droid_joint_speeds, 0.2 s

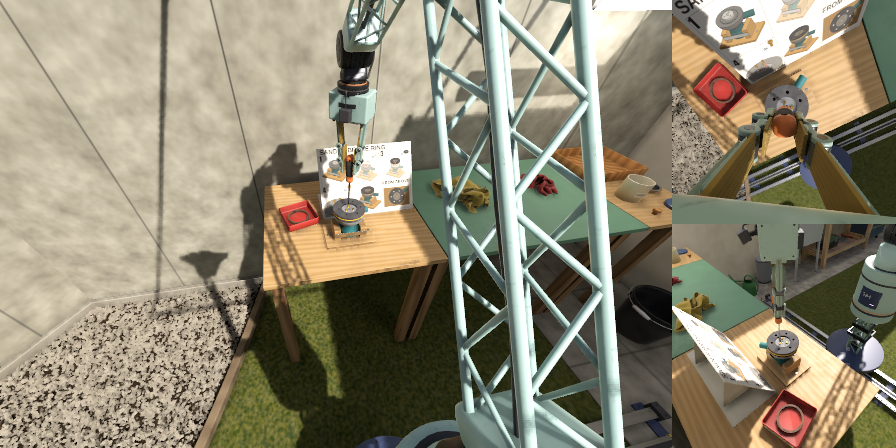R joints 0 34 90 0 56 35, 849 -3 316, 0 0 -100, -58 -81 0, 31. Torso joints 162. Base. Camera 62 194 778, 73 -14 -67, -19 -98 0

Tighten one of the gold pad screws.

[0.00, -0.01, 0.01, 0.01, 0.00, -1.54, 0.99, 0.000, 0.000, 0.000, 0.00]
